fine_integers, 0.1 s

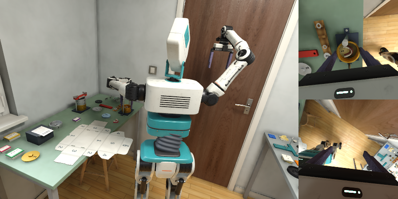R 331 -385 1358, 0 0 -100, 0 -100 0, 128. L 590 314 859, 0 0 -100, -33 -94 0, 91. Base. Camera -927 209 1566, 92 -7 -38, -4 -100 9
33109,-38466,135806,-31406,38,3,12800,59049,31404,85914,-30968,5254,56,9136,0,0,0

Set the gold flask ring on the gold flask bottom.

33101,-38477,135802,-31407,38,3,12800,59052,31402,85871,-30933,5246,22,10335,13,0,0
